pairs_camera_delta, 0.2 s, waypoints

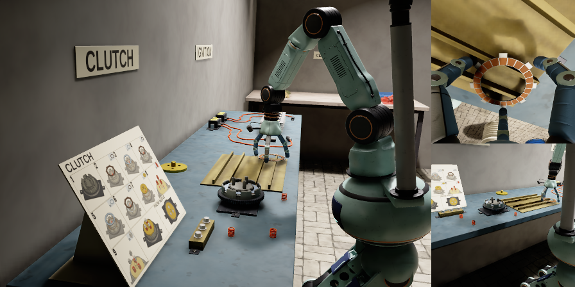R 216 49 1722, -4 97 23, 24 -21 95, 122, tips 0 -61 147, 53 30 147, -73 42 146. Base. Camera 476, 3 -97 -24

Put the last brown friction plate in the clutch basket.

position x=+0 y=+5 z=+1 rotation rx=+0.1 ry=+0.0 rz=+0.1 grip=+1 thumb thumb_x=+0 thumb_y=-1 thumb_z=+0 index index_x=+0 index_y=+0 index_z=+0 middle middle_x=+0 middle_y=+0 middle_z=+0
